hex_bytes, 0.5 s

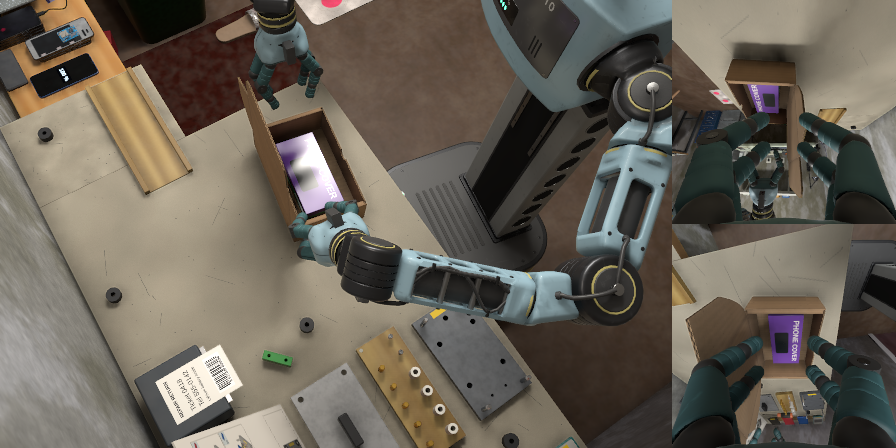R -34 943 649, 11 96 -27, 92 1 38, 46, tips 19 -30 131, 19 32 132, -19 33 132, -19 -31 131. L 25 924 390, -27 76 59, -91 1 -42, 30, tips 19 23 131, 19 -23 131, -19 -23 131, -19 23 131. Base. Camera 1114, 5 92 39, 100 -5 0

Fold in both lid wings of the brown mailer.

9F75F66FB8503CF866BF88008248018007CA8028007B980280082380283E87E81A7E07277E7BB7800800800800800800800800800800800800800800800
